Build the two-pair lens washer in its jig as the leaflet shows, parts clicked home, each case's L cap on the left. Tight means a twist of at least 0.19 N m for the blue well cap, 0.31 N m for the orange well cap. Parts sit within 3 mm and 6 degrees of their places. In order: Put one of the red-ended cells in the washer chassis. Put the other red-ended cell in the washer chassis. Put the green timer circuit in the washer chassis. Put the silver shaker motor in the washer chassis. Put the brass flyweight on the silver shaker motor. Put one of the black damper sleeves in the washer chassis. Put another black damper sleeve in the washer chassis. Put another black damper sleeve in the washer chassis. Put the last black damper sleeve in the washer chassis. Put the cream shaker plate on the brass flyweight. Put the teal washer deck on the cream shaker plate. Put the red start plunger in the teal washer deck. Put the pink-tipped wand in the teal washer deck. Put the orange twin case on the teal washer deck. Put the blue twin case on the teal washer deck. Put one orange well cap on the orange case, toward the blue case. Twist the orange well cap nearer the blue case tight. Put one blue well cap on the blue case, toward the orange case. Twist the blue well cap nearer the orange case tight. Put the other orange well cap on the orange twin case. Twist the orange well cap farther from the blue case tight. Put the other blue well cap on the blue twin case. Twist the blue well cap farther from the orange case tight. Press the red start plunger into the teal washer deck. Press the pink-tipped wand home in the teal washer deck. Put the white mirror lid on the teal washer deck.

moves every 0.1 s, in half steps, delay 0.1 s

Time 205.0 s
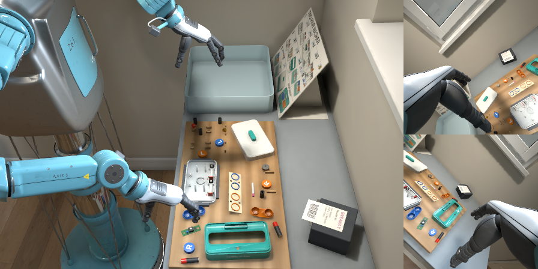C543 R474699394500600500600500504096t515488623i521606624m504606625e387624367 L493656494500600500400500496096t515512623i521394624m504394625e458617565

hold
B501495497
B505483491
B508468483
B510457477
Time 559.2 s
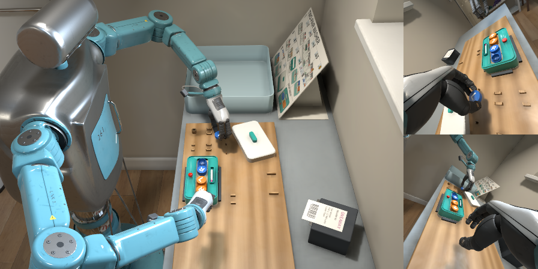C543 R491732419501597525545477586033t515523625i524571625m506571625e428664346 L505740512500600500438499579024t515473624i524434626m506435625e454678591

L480496463500430500500
L479498454500416500500
L477498448500404500500
L476498446499398498500
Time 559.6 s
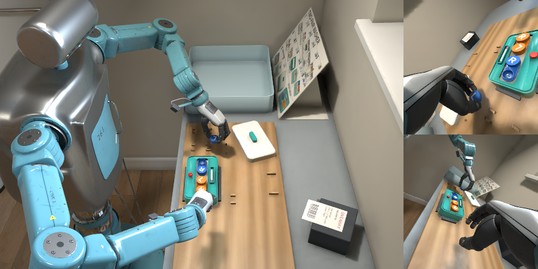C543 R491732419501597525545478586033t515523625i524571625m506571625e429664346 L500740502499600500405499530024t515473624i524434626m506435625e460687581

L474500447501400497500
L473500448502404499500e545546366
L474500450501410502500e549502369
L475502452501416502500e560436378
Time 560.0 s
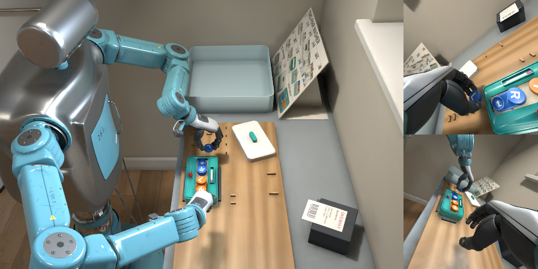C543 R491732419501597525545478586033t515523625i524571625m506571625e429664346 L495739491500600499408499460024t515473624i524434626m506435625e471695555

L479502458503420501500e555404384
L487504473502438499500e530430412
L491512482500462500500e511470447
L494512492500482500500e502490474
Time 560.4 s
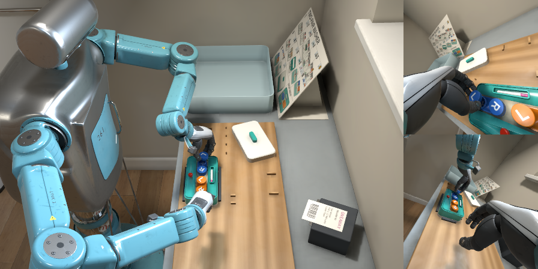C543 R491732418501597525545478586033t515523625i524571625m506571625e429664346 L491741485500600500435500424024t515473624i524434626m506435625e478682536

L498506497500494500500
hold
L500500500
hold
hold
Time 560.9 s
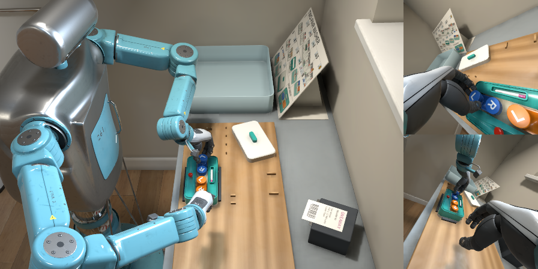C543 R491732419501597525545478586033t515523625i524571625m506571625e429664346 L491741484500600500437500423024t515473624i524434626m506435625e478681535

L496504498499500496500t501484496i498510497
L495510496500500493500e502494489
L496514498501500494500e504490488
L500514500e502492492
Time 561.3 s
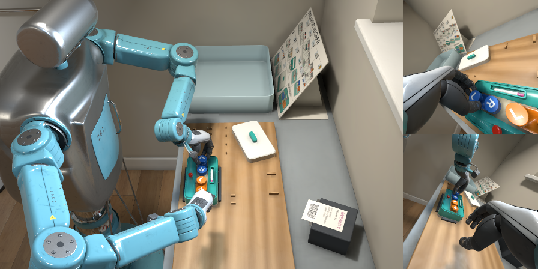C543 R491732419501597525545478586033t515523625i524571625m506571625e428664346 L491743484504600500437503423024t515474624i524435625m506435625e478680534

Le501496497
L500502500
hold
hold
L500500500500534500500
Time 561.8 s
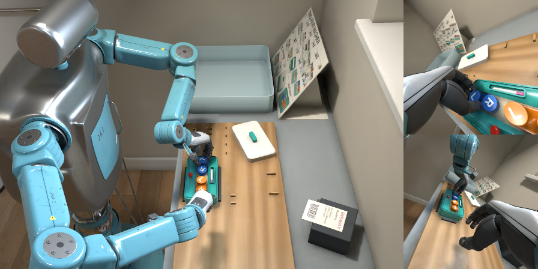C543 R491732419501597525545478586033t515523625i524571625m506571625e428664346 L491744484504600500437503423024t515474624i524435625m506435625e478680533

L500502500500566500500
L499500503499580498500e506460552
L501500502498580501500
L501500502500580500500e498458562
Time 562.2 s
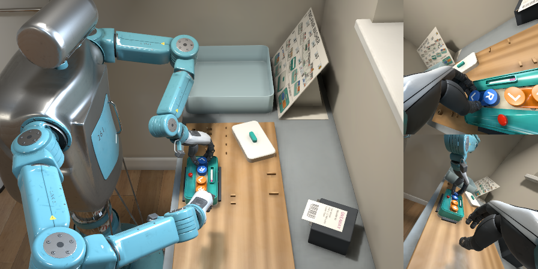C543 R491732419501597525545477586033t515523625i524571625m506571625e428664346 L491744484504600498409503459024t516474624i524435625m506435625e479673543

L500500500500580500500
L500502500500582500500e490462567
L501502502498582501500
L501502502498580501500e482464563
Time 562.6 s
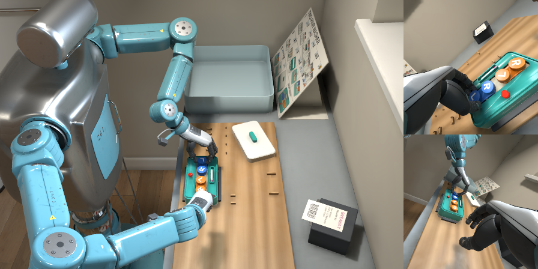C543 R491732419501597525545477586033t515523625i524571625m506571625e429664346 L491744484503600496402503519024t516474624i524435625m506435625e477664557

L500502500500574500500t500488497i499507498m501505499
L500500500500546500500t500496499i499502499m500502499
Lt500501500i500499500m500499500
L501502502498502501500t500501500i500499500
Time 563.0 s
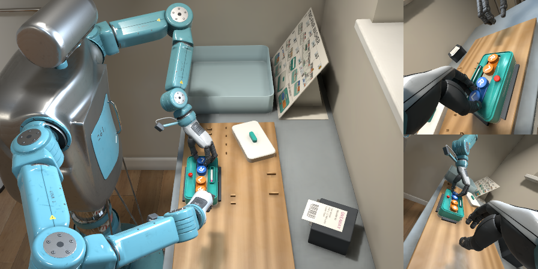C543 R491732419501597525545478586033t515523625i524571625m506571625e429664346 L491744484501600496419503558025t516474624i524434625m506435625e475660564

L500502500500494500500t500502500i500499500m500498500
L499502498506462501500t499503500i500498500m500498500e513508469
L498502497509428503500t499505500i500496500m500496500
L499500496507410503500t500505500e522532425
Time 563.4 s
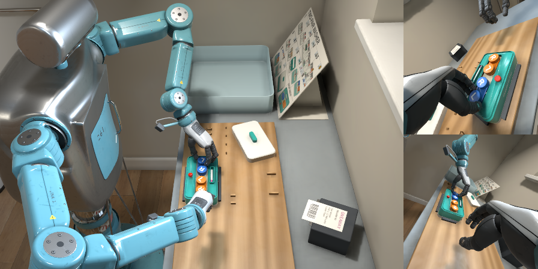C543 R491732419501597525545478586033t515523625i524571625m506571625e429664346 L491744484500600498409501542030t516476624i524431626m506432625e477662558

L499500498503406501500t501505500
L500500500502406499500t500501500i500498500e512538427
L500500500500406500500t500499500m500499500
L501500497500408500500e502540434
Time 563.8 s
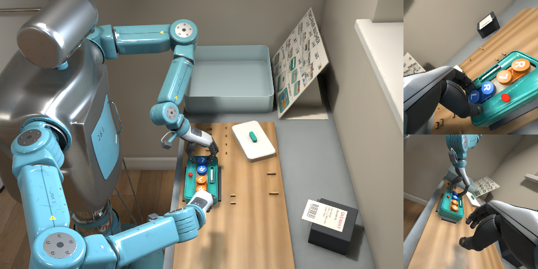C543 R491732419501597525545478586033t515523625i524571625m506571625e429664346 L491744484500600499403500475037t516481624i524428626m506429625e480671543

L499500498503414501500t499496500i500503500m501503500
L499500498503446501500t499495500i500505500m500505500
L498500501500480500500t499495500i500505500m500505500
Lt500495500i500506500m500499500
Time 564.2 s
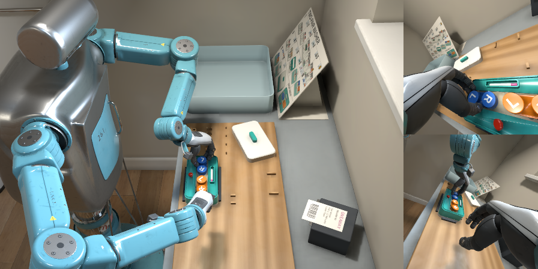C543 R491732418501597525545478586033t515523625i524571625m506571625e428664346 L491744484499600500427500431030t515476624i524431626m507431626e479676535

Lt500496500i500506500
Lt500501500i500506500
L500500500500508500500t500496499i499503499m499504499
L500502500500540500500t501490497i499505498m499508498
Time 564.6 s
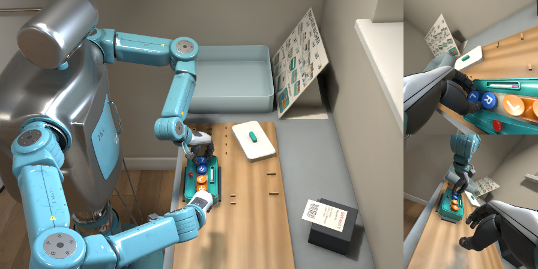C543 R491732418501597525545478586033t515523625i524571625m506571625e428664346 L491744484500600499427499431027t515475625i525435626m507431625e479676535

L500502500500574500500t501484495i498507497m499509497e503464541
L498500501500590500500t501487497i499506498m500507498
L498500501500592500500t500489498i499505499m500505499e497460567
L499500503500592500500t500488497i499506498m500506498e492460570
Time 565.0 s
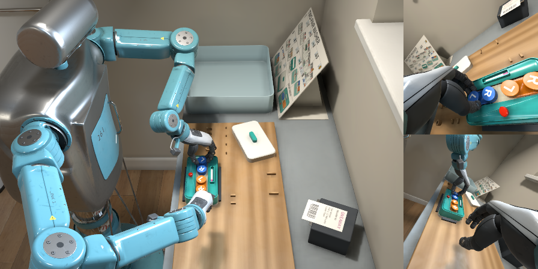C543 R491732419501597525545477586033t515523625i524571625m506571625e428664346 L491744484500600500402500478024t516473624i524435625m506433625e479668546

L501500502498592501500t500486497i499507498m500507498
L501500502498592501500t500486496e482464567
L501500502497586499500t500489497i499505498m500505498
L501500502499554498500t500496499i500502499m500502499
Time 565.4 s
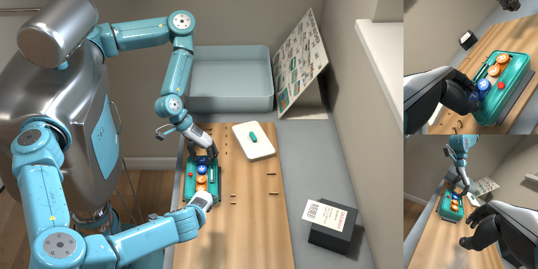C543 R491732419501597525545477586033t515523625i524571625m506571625e428664346 L490744484500600500411500545024t516473624i524435625m506433625e476660560

L503500501500518500500t500501500i500499500m500499500
Lt500502500i500499500m500499500
L500500500500494500500t500502500i500498500m500498500
L500500500500462500500t500502500i500497500m500497500e508512480
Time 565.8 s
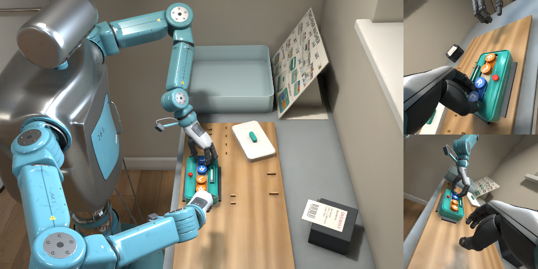C543 R491732418501597525545478586033t515523625i524571625m506571625e428664346 L491744484500600500418500558027t516475624i524434625m506431625e476660562

L500500500498428501500t500503500i500497500m500496500
L501502497500410500500i500496500m500498500e518536437
L502502499502406499500t499502500
L500500500502406499500e512538427
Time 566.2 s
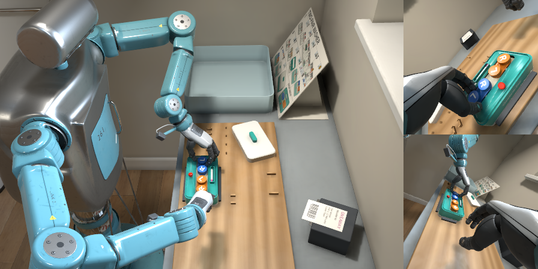C543 R491732419501597525545478586033t515523625i524571625m506571625e429664346 L491745484500600499400500509034t516478624i524430625m506428625e479667550

L500500500500408500500
L499500498501408502500e502538434
L499500498503414501500t500497500i500502500m500502500
L499500498502446499500t500495500i500504500m500505500
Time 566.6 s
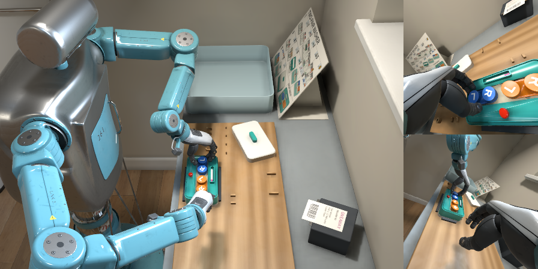C543 R491732419501597525545478586033t515523625i524571625m506571625e429664346 L491744484499600499417499444035t515478624i524428625m506428625e479675536

Li500504500
L499502503500498500500t499496500i500504500m500499500
Lt499499500i500504500
Lt500501500i500504500
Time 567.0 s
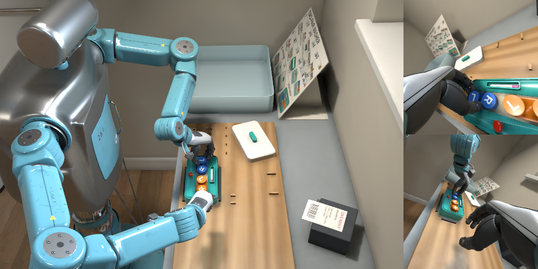C543 R491732419501597525545478586033t515523625i524571625m506571625e428664346 L491744484500600500428500431027t515474624i524433625m507431625e479676535

L500502500500506500500t500498500i499501500m500501500
L501502502500538500500t501491498i499503499m500504499
L500502500498574501500t501485496i499506498m499506498e504466545
L498500501498590501500t501485496i499507498m499507498
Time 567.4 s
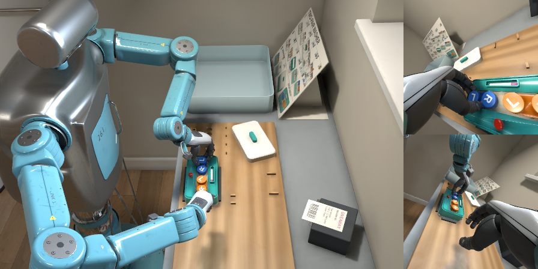C543 R491732418501597525545477586033t515523625i524571625m506571625e428664346 L491745484500600500416500446025t516473624i524434625m507431625e480673540

L498500501500594500500i499507498e497458567
L501500502500594500500t499486496i499507498m500507498
L501500502498592501500e487460574
L501500502498592501500
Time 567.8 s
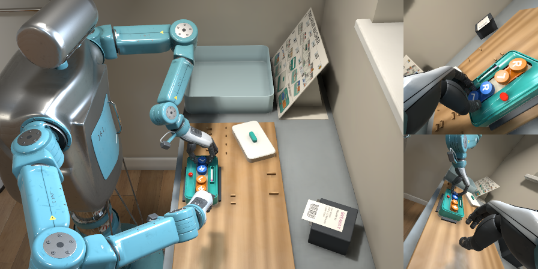C543 R491732419501597525545477586033t515523625i524571625m506571625e428664346 L491745484500600500401500512023t517472624i524435625m506432624e478664554

L501500502497586499500t499490498i499505499m500505499e482464555
L501500502499554498500t500497500i500502500m500502500
L501500502500520500500t500501500i500499500m500499500
Lt500501500i500499500
